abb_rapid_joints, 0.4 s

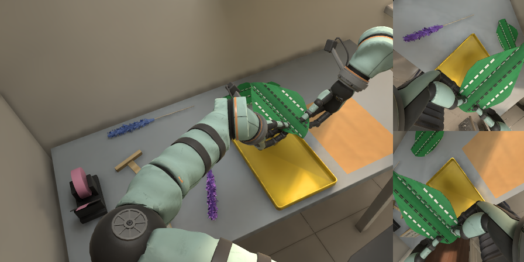R joints 60 50 -44 115 -115 82 -43, 448 -20 1000, 5 97 -24, -2 -24 -97, 0, tips 12 35 104, 18 42 106, 2 43 104. L joints 91 65 -86 112 -75 50 -54, 453 37 1000, -5 -97 -24, -1 -24 97, 0, tips 14 -32 104, 18 -42 105, 6 -42 105. Torso joints 240. Base. Camera 139 402 1569, 57 -27 -77, -51 -85 -8
T_ROB_R: MoveAbsJ [60.0,50.2,-43.8,114.7,-115.1,82.3,-43.1], vmax, fine, tool0;
T_ROB_R: g_MoveTo 0.0;
T_ROB_R: Set_thumb [12.1,34.6,104.3];
T_ROB_R: Set_index [17.9,42.2,105.5];
T_ROB_R: Set_middle [2.4,42.9,104.3];
T_ROB_L: MoveAbsJ [91.2,64.6,-85.8,111.8,-74.6,49.5,-54.0], vmax, fine, tool0;
T_ROB_L: g_MoveTo 0.0;
T_ROB_L: Set_thumb [13.5,-32.2,104.4];
T_ROB_L: Set_index [17.7,-41.8,105.4];
T_ROB_L: Set_middle [5.5,-42.2,105.4];
Set_torso [239.7];
Set_base [0.0,0.0,0.0];

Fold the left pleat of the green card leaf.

T_ROB_R: MoveAbsJ [60.0,50.2,-43.8,114.7,-115.1,82.3,-43.2], vmax, fine, tool0;
T_ROB_R: Set_thumb [13.1,47.5,99.3];
T_ROB_R: Set_index [16.5,33.2,102.5];
T_ROB_R: Set_middle [4.0,40.8,103.7];
T_ROB_L: MoveAbsJ [90.9,64.6,-85.3,110.2,-73.8,50.7,-56.1], vmax, fine, tool0;
T_ROB_L: g_MoveTo 7.7;
T_ROB_L: Set_thumb [13.2,-26.2,103.4];
T_ROB_L: Set_index [17.7,-51.3,105.2];
T_ROB_L: Set_middle [6.7,-50.0,105.0];
Set_base [0.0,0.1,0.0];
